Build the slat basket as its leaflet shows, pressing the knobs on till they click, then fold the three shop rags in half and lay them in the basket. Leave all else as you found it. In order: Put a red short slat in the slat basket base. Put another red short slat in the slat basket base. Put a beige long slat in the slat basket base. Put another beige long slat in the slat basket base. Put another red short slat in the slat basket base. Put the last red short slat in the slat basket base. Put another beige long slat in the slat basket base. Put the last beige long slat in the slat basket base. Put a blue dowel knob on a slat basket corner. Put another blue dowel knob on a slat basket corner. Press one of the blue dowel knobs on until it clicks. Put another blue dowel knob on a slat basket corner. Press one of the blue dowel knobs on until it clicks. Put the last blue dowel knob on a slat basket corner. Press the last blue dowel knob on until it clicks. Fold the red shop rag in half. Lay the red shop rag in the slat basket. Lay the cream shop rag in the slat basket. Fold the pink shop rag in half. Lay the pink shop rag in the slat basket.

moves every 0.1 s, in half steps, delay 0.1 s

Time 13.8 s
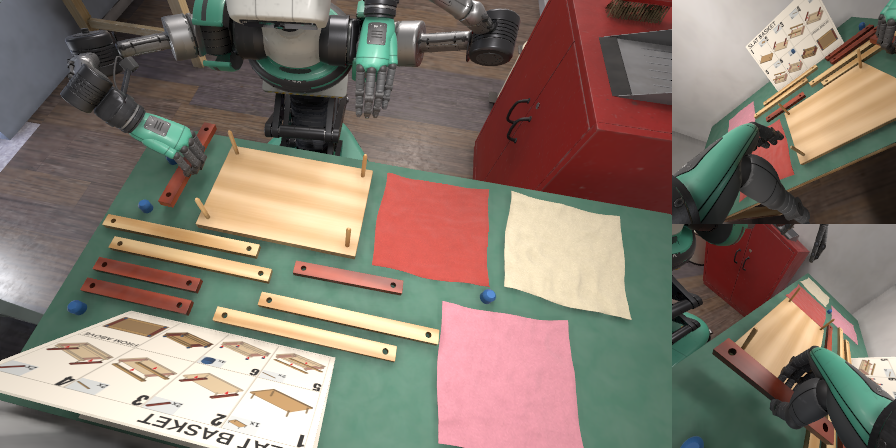C562 R426651372501600500599499487022t516527624i521564625m504563626r488562622l472560609e363637438 L521627398499600500510500599096t515512623i521394624m504394625r487393622l472396602e596623436

R526468496
R533482493500498500500
R536492490e515490484
R538500491e515488486
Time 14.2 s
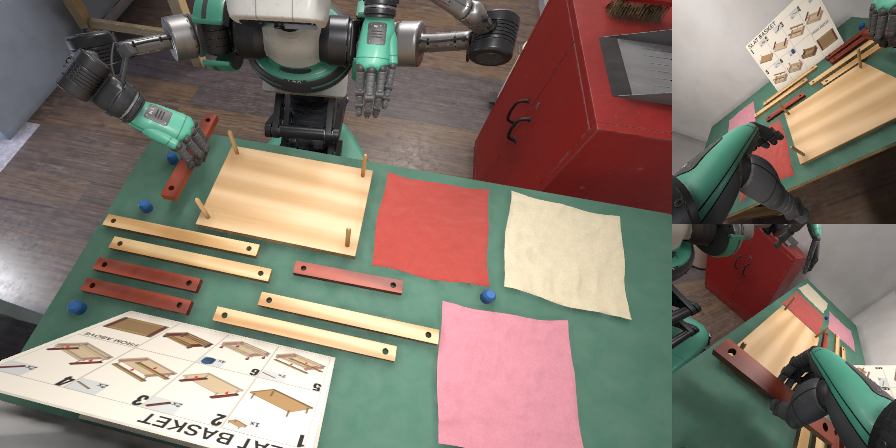C562 R431644371501600500599499489022t516527624i521564625m504563626r488562622l472560609e367634433 L521627398499600500510500599096t515512623i521394624m504394625r487393622l472396602e596623436

R538502491
R531502493498500499500
R522504496t498528490i500485495
R515502498
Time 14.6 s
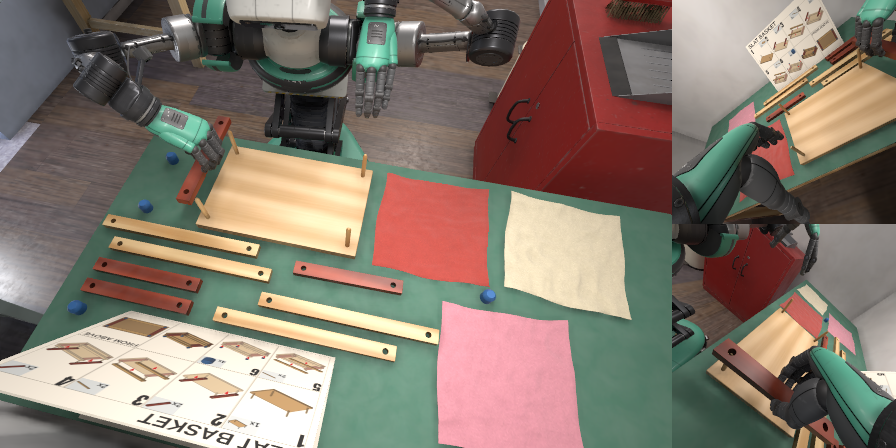C562 R439645369501600500599499490022t516527624i521564625m504563626r488562622l472560609e371632430 L521627398499600500510500599096t515512623i521394624m504394625r487393622l472396602e596623436

R509502499
hold
hold
hold
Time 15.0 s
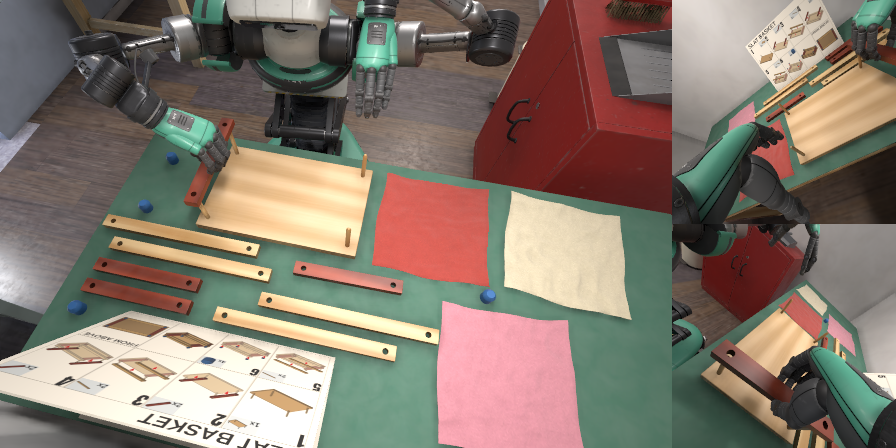C562 R441645369501600500599499490022t515526624i521564625m504563626r488562622l472560609e371632429 L521627398499600500510500599096t515512623i521394624m504394625r487393622l472396602e596623436

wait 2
R499502502500502500500
R501504504500504500500
R501506504500506500500
R501504502
R499504502500502500500
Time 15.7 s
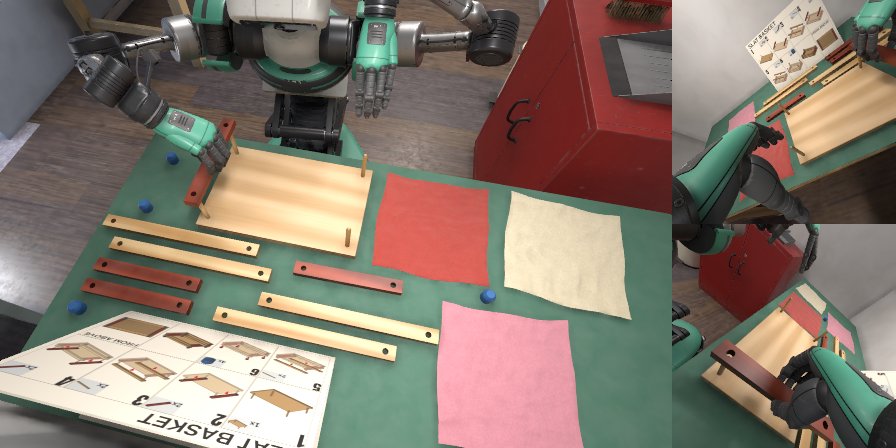C562 R441646369501600500599499487022t515526624i521564625m504563626r488562622l472560609e370633430 L521627398499600500510500599096t515512623i521394624m504394625r487393622l472396602e596623436

hold
hold
hold
R502500501
R502504501
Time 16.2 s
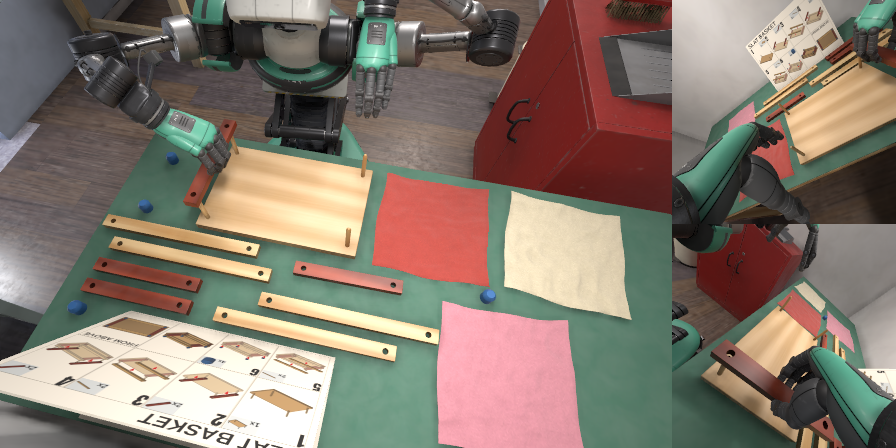C562 R441647369501600500599499486022t515526624i521564625m504563626r488562622l472560609e370633430 L521627398499600500510500599096t515512623i521394624m504394625r487393622l472396602e596623436

R499508502
R499510502
R499512502
R500512500
